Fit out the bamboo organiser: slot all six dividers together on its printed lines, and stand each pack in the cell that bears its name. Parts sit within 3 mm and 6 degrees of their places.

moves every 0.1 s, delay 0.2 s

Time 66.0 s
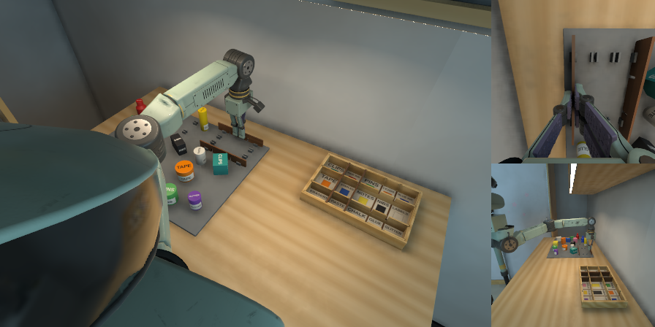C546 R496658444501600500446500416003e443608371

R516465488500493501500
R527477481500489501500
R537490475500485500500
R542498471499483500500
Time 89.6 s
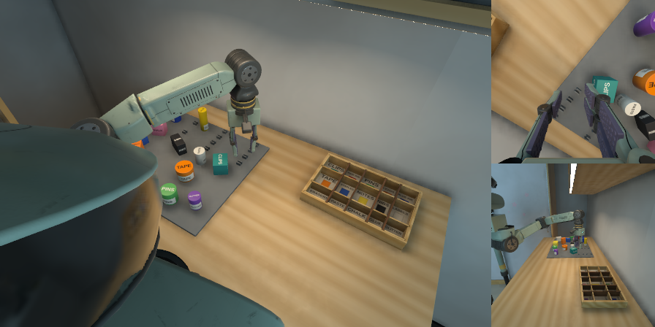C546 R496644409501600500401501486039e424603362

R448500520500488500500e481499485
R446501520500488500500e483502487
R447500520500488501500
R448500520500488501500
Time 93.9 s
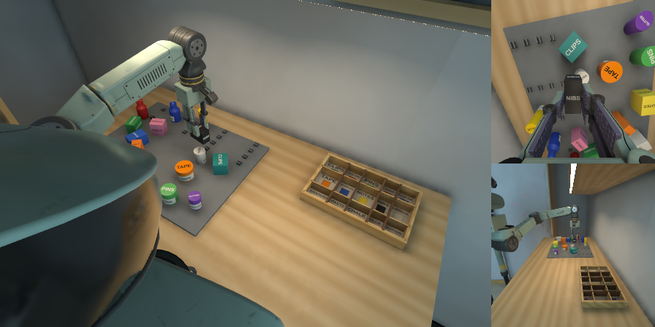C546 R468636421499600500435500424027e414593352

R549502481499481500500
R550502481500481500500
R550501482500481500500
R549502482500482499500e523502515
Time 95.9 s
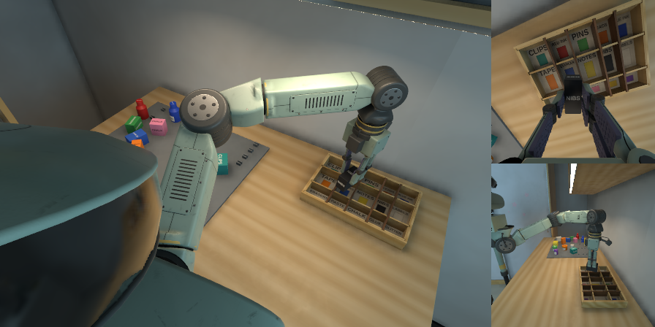C546 R572640378500600499562500422027e483589367

R536503487501487499500
R527505490500490499500
R515508494500494499500
R507510498500497499500
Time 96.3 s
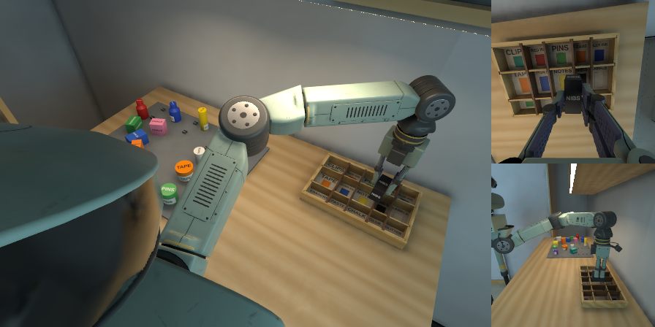C546 R590641371499600500579500439027e501590362

R502507500
hold
hold
hold
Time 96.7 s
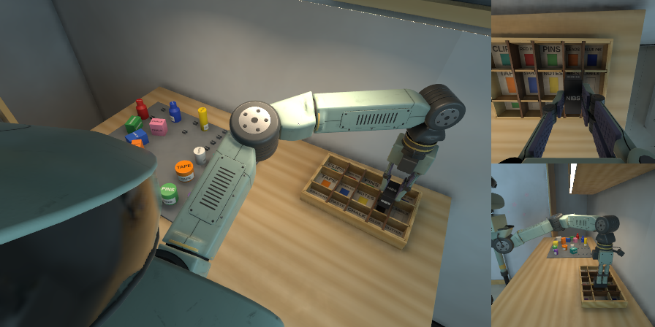C546 R595644369500600500582499443027e505592361

R500500500
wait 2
R500507500
R500513499
R500517499
R500517500
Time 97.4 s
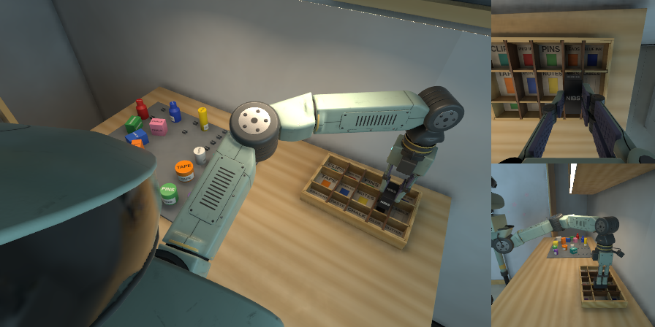C546 R595646369500600500582500443027e505592361

R500516500
R500513500
R500508500
R500505500
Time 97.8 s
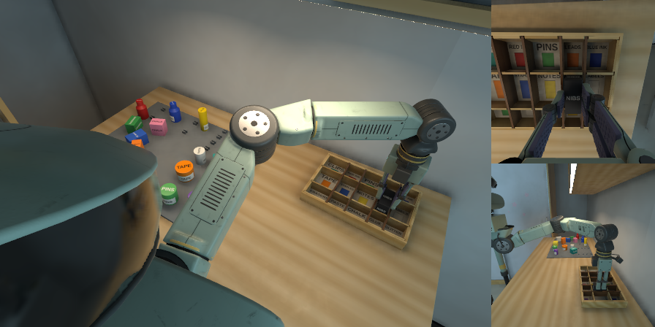C546 R595653369500600500582499443027e504595363

R500503500
hold
hold
R500500500500499501500
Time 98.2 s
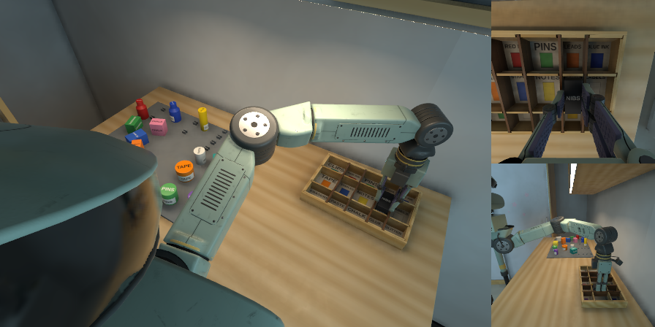C546 R595655369501600500582499443027e504596363

hold
R500500500500500500510
R500500500500500500506
R500500500500500500500
hold
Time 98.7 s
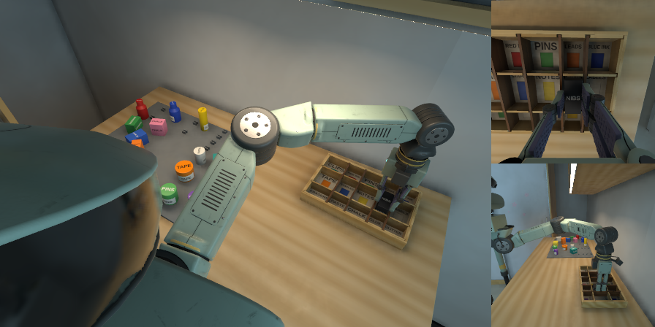C546 R595655369500600500583500444028e505596363

hold
hold
R498491500
R495481500
R483474502
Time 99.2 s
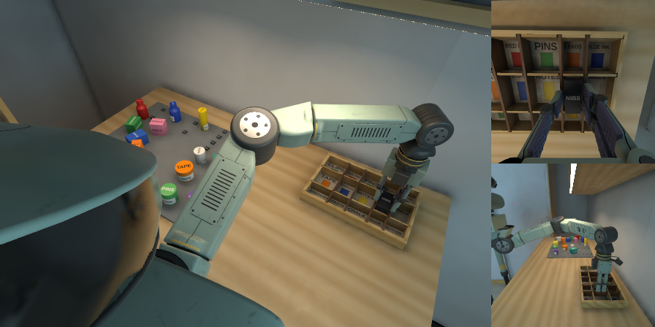C546 R595655369500600500583500444033e505596363

R470476503500500500538
R457484505e458494512
R450493506e452504515
R447498507
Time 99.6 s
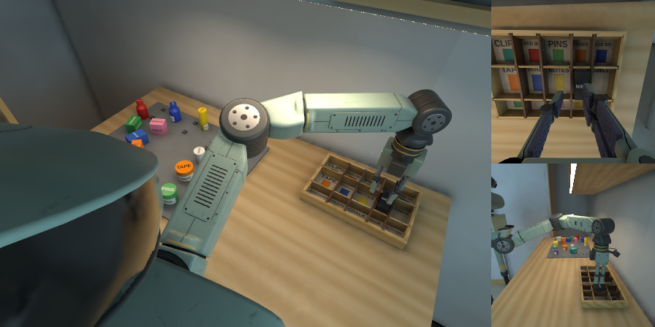C546 R588646370500600500583500444034e498591364

R446499506
R447500505
R445500506
R446500506
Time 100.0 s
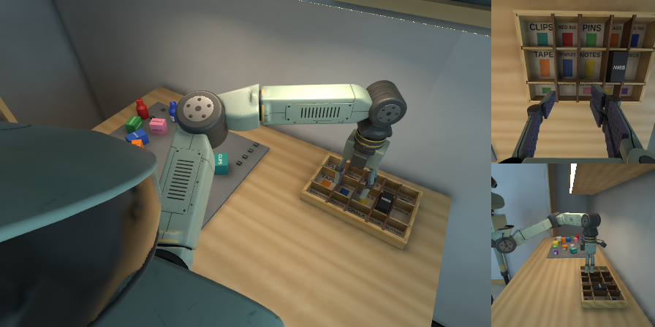C546 R566644373501600500583500444064e476591369

R447500506
R447500506
R446500506
R446500506
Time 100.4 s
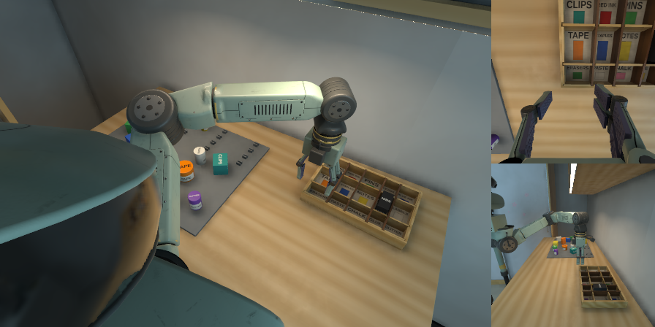C546 R543644376501600500583500444071e453590368

R446501506
R447500506e455509481
R446500506e456511479
R446500506
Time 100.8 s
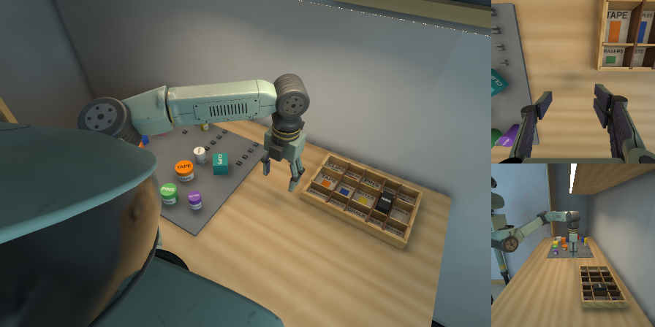C546 R521644379501600500583500444071e432592362

R447500506e462501471
R447500506e464499468
R446500506
R447500506
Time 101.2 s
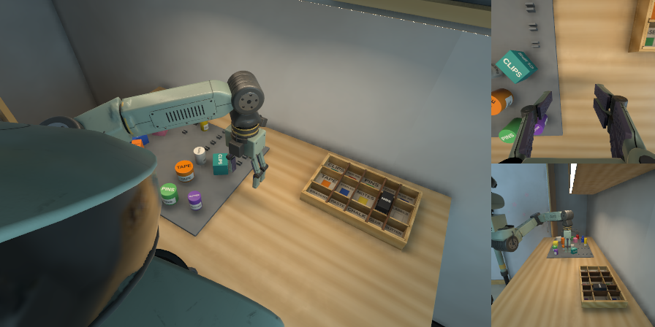C546 R498644382501600500583500444071e413595352

R448500506
R446500506
R447500505
R447500505e481503469
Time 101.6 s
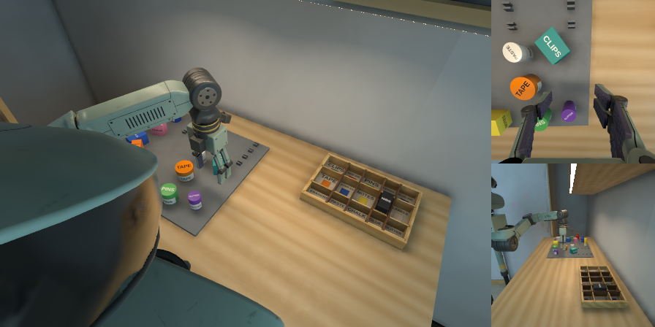C546 R475644386500600500583500444071e398598339

R446500506e483501469
R447500506e486501472
R447500506e490492471
R447500506e492491473
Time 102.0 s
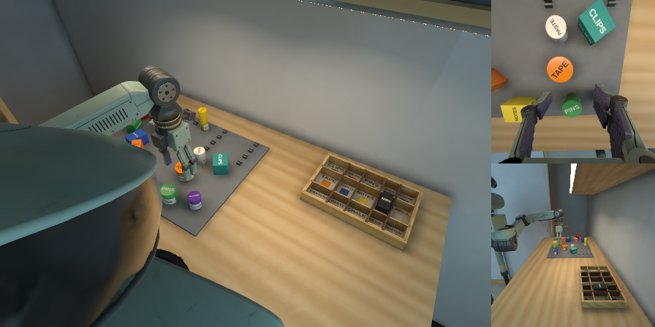C546 R452644389500600500583499444071e389600326

R447500506e493498478
R454503505
R462505504
R477507502
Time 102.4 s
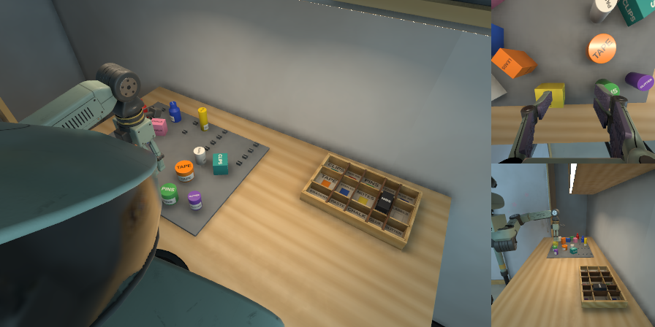C546 R429644392500600500583499444071e385599315

R489509501
R497506501
hold
R500500500
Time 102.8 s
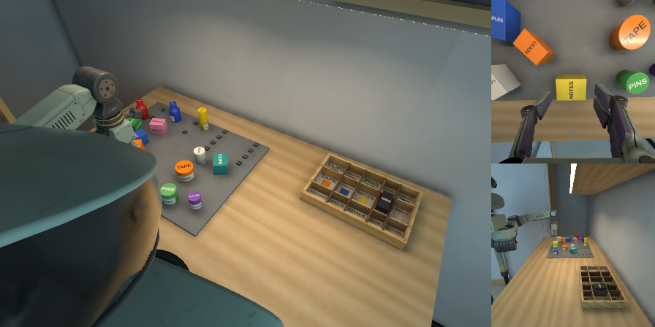C546 R418647393500600500583499444071e383602312

hold
hold
R500506500
R500511501500499500500
R500516501
